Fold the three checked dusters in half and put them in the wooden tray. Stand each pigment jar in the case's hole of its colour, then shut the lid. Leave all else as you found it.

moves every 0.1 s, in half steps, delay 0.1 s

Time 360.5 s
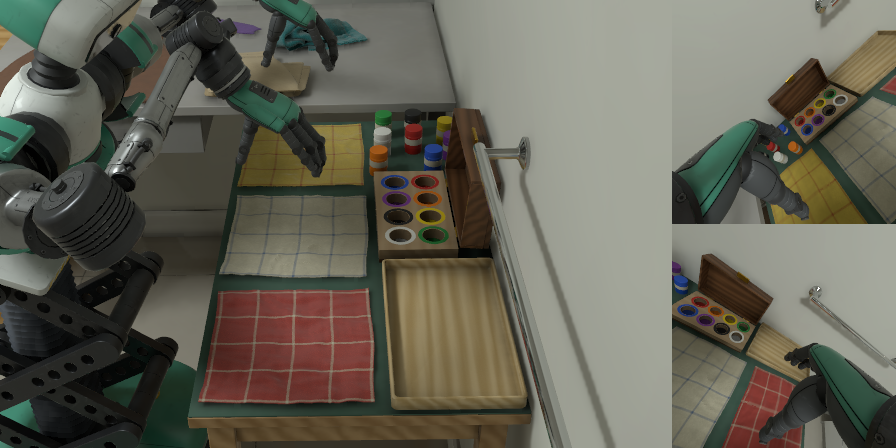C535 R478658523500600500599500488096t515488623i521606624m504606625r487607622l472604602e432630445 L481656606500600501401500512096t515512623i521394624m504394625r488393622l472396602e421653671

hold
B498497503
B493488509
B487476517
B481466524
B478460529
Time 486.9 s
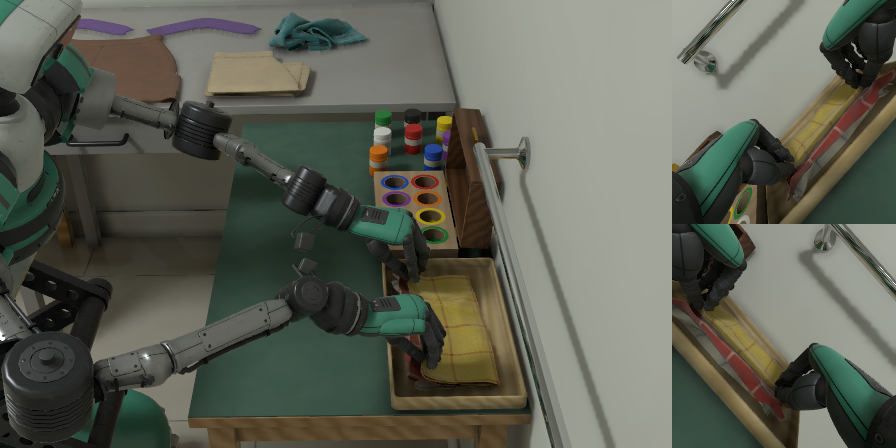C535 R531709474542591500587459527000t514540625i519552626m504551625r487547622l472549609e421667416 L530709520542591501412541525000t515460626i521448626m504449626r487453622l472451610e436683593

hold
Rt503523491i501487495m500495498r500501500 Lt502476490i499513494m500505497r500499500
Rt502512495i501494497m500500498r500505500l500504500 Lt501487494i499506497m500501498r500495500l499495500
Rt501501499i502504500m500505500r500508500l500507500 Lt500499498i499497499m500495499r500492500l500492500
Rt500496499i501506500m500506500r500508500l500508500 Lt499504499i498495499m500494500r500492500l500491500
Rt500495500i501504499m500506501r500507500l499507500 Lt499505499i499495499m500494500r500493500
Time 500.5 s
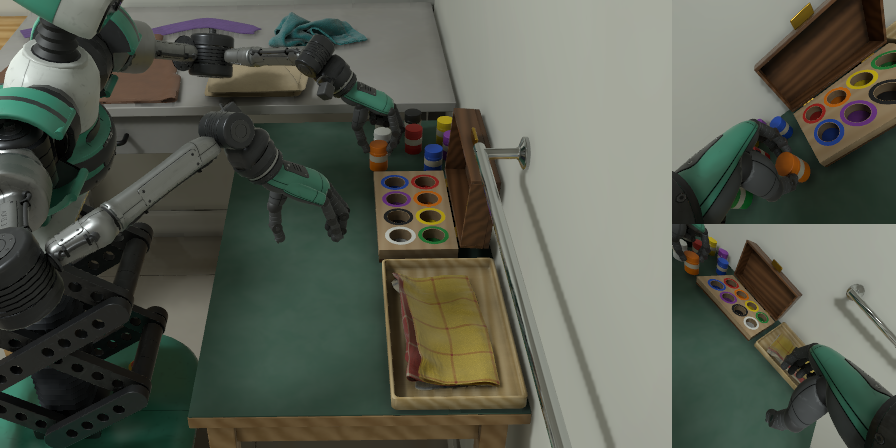C535 R488680510500600500596500527063t515508624i521586625m504586625r487587622l473589609e405651445 L519702616509600500400509499029t516477624i523433625m506432625r490459558l479460552e432681672

L508474482t501482495r500499499
L513478467r500498499l500499499
L519482449
L523486440
L527490438
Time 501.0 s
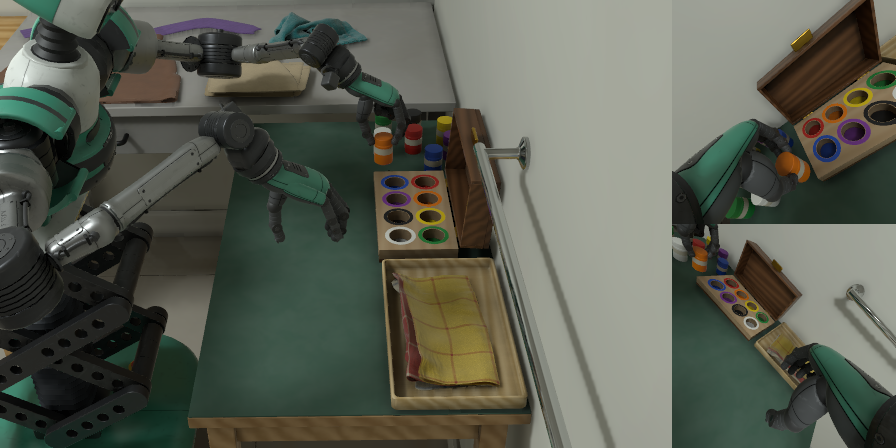C535 R488680510500600500596500527063t515508624i521586625m504586625r487587622l473589609e405651445 L523697608509600500400509499029t516476624i523433625m506432625r490457556l478458551e439679663

L527492443502500499500e534486450
L530496448
L532496451
L536500454
L538502455
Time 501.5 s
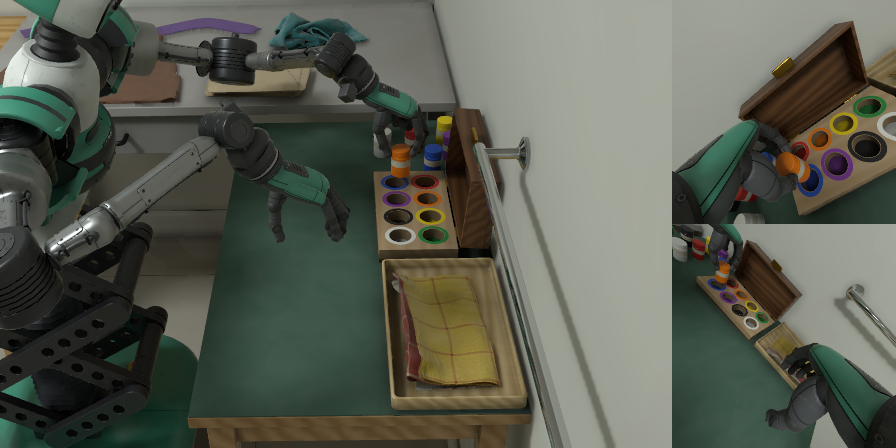C535 R487680510500600500596500527063t515508624i521586625m504586625r487587622l473589609e405651445 L531696594508600500400508499029t516476624i523433625m506432625r490457556l478458551e447676650

L538502457
L533504462
L528504468
L520510475
L513510483
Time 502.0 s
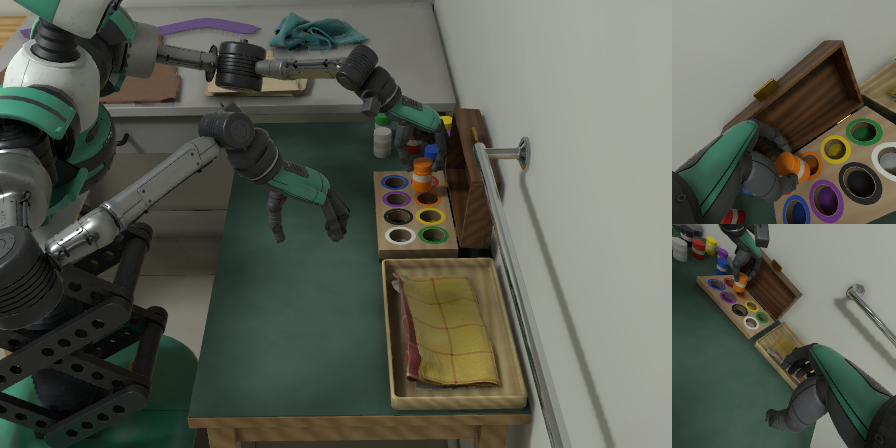C535 R488680510500600500596500527063t515508624i521586625m504586625r487587622l473589609e405651445 L540697584508600500400508499029t516476624i523433625m506432625r490457556l478458551e451673638

L508510491
L502506496
hold
Lt500483496i499509498
L500500500
